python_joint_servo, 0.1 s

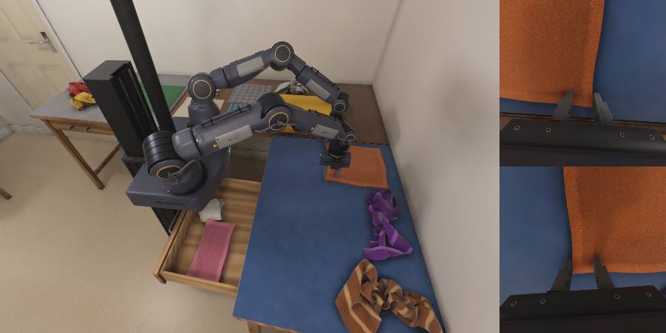R joints -27 87 -17 41 -1 61 -61, 612 52 820, 0 0 -100, 100 -8 0, 33. L joints 16 70 17 55 -43 59 -81, 630 258 820, 0 0 -100, -100 8 0, 33. Torso joints 576. Base. Camera 397 -660 1589, -13 68 -72, 99 14 -5
right.servo_j([-0.467, 1.518, -0.302, 0.711, -0.017, 1.059, -1.057])
right.gripper.move(0.033)
left.servo_j([0.273, 1.228, 0.298, 0.967, -0.750, 1.032, -1.406])
left.gripper.move(0.033)
torso.move(0.576)
base.move(0.000, 0.000, 0.000)

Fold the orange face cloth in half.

right.servo_j([-0.463, 1.530, -0.301, 0.703, -0.018, 1.056, -1.057])
left.servo_j([0.273, 1.239, 0.296, 0.961, -0.751, 1.026, -1.406])
